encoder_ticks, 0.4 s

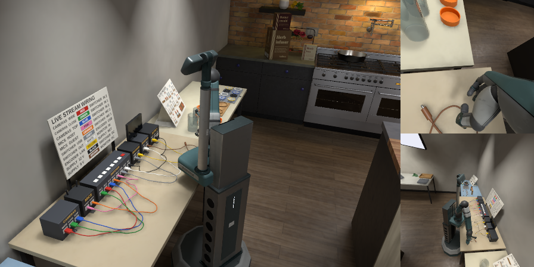R joints 36 17 135 23 72, 371 -178 914, 24 54 -81, -21 -79 -58, 12, tips 17 29 106, 17 67 108, 6 44 74. Torso joints 647. Base. Camera -1133 1162 2043, 65 -59 -48, -66 -75 3
2455,2243,3584,2314,2869,12,17,29,106,17,67,108,6,44,74,647,0,0,2048

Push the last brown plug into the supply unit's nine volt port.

2445,2228,3586,2329,2870,11,17,28,106,17,66,108,6,44,74,647,0,0,2048
